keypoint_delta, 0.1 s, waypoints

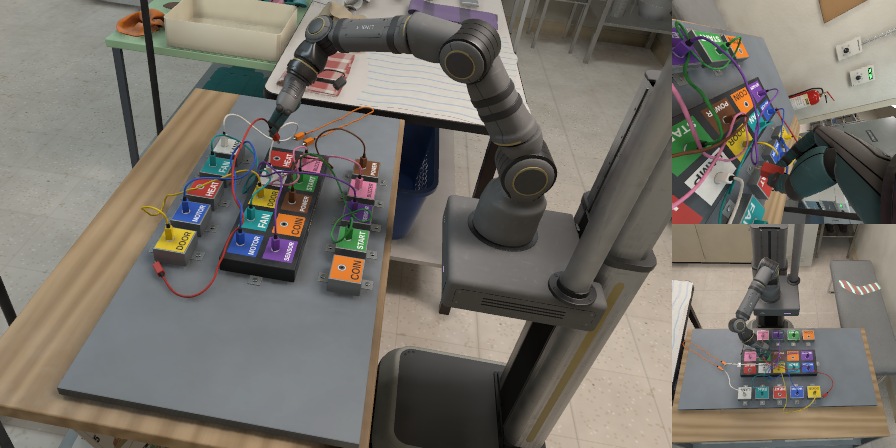R -74 608 1032, -39 92 4, -27 -7 -96, 1, tips 14 30 104, 13 49 105, 6 37 53. Base. Camera 780, 6 63 77, 100 -9 0

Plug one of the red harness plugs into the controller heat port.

R528548572422451491429451498t503524488i505476488m500500501 B500500500
